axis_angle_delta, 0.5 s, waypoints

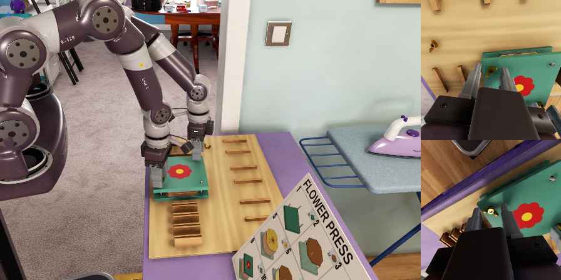R 384 -113 80, 1 1 -100, 51 86 1, 38. L 527 -21 82, 1 0 -100, -48 -88 -1, 38. Base. Camera 225 -924 739, 30 79 -54, 94 -33 4

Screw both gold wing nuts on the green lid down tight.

right position: 0.0 0.0 -0.1; rotation: -0.01 -0.01 -1.00 19.9; gripper: 0.0
left position: -0.1 0.0 -0.1; rotation: 0.01 0.00 -1.00 19.9; gripper: 0.0
base: 0.0 0.0 0.0
